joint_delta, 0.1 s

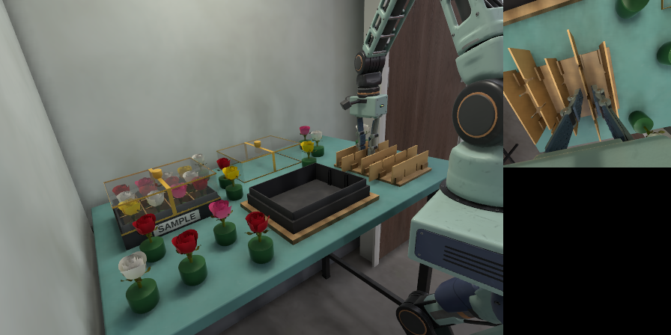R joints 35 23 0 114 0 42 -116, 389 -250 50, 1 0 -100, 99 -16 1, 24. Torso joints 294. Base. Camera -42 590 371, 73 -58 -35, -66 -75 -12

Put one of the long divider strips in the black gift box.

R500500500500500500500476
